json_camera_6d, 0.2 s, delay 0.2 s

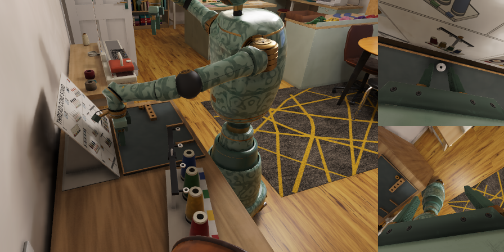R -178 -522 1417, -1 84 54, 8 -54 84, 110. L -276 58 1077, -2 84 54, -37 -51 78, 35. Base. Camera 666, 1 -84 -54
{"right": {"position": [-0.178, -0.522, 1.417], "rotation": [-0.997, -0.051, 0.066, 0.083, -0.542, 0.837], "gripper": 0.110}, "left": {"position": [-0.276, 0.058, 1.077], "rotation": [-0.929, 0.188, -0.318, -0.370, -0.509, 0.777], "gripper": 0.035}, "base": [0.000, 0.000, 0.000]}

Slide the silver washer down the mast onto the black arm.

{"right": {"position": [-0.178, -0.522, 1.417], "rotation": [-0.997, -0.051, 0.066, 0.083, -0.541, 0.837], "gripper": 0.110}, "left": {"position": [-0.277, 0.067, 1.082], "rotation": [-0.929, 0.188, -0.318, -0.369, -0.509, 0.778], "gripper": 0.035}, "base": [0.000, 0.000, 0.000]}
